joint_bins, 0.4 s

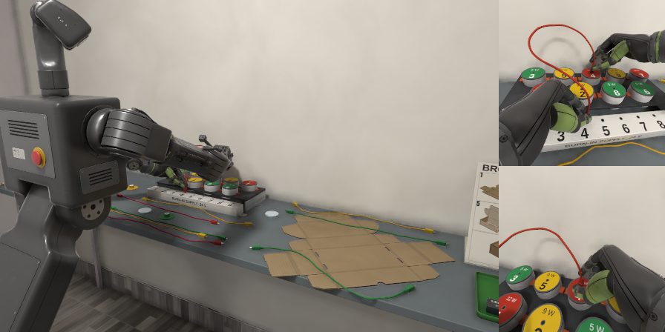R joints 64 5 -64 42 63 -21 38, 722 45 915, 19 66 -73, 97 -3 23, 9, tips 15 30 124, 15 64 125, 7 44 74, -10 40 66, -21 39 59. L joints 45 41 -63 94 30 -32 85, 582 95 873, 20 -66 -73, -98 -17 -11, 0, tips 18 -38 125, 17 -54 126, 7 -43 67, -10 -40 60, -21 -41 54. Torso joints 428. Base. Camera -524 -866 1339, 83 49 -26, 51 -86 0

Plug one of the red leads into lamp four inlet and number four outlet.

128 128 128 128 128 128 128 26 128 128 128 128 128 128 128 128 128 128 128 128 128 128 128 128 128 128 128 128 128 128 1 128 128 128 128 128 128 128 128 126 128 127 127 128 128 127 128 128 128 128
